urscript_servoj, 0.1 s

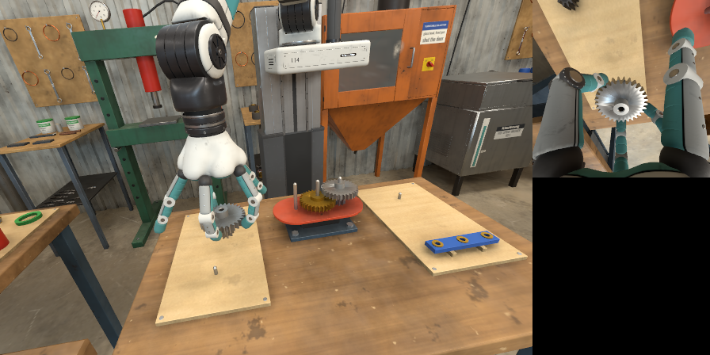R joints 31 64 68 0 48 -51, 632 -343 112, 0 0 -100, 94 34 0, 73, tips 0 -44 146, 100 -32 140, 26 36 147, -26 36 146, -98 -32 141. Torso joints 886. Base. Camera 1002 -324 350, -89 15 -43, 21 97 -8
servoj([0.5405, 1.1186, 1.1785, -0.0018, 0.8353, -0.8875])
rq_move(138)
set_thumb([0.000, -0.044, 0.146])
set_index([0.100, -0.032, 0.140])
set_middle([0.026, 0.036, 0.147])
set_ring([-0.026, 0.036, 0.146])
set_little([-0.098, -0.032, 0.141])
set_torso([0.886])
set_base([0.000, 0.000, 0.0000])

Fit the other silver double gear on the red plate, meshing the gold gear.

servoj([0.5051, 0.9657, 1.3810, -0.0015, 0.7924, -0.8522])
rq_move(162)
set_thumb([0.000, -0.032, 0.143])
set_index([0.100, -0.032, 0.141])
set_middle([0.019, 0.026, 0.143])
set_ring([-0.020, 0.028, 0.144])
set_little([-0.095, -0.031, 0.143])
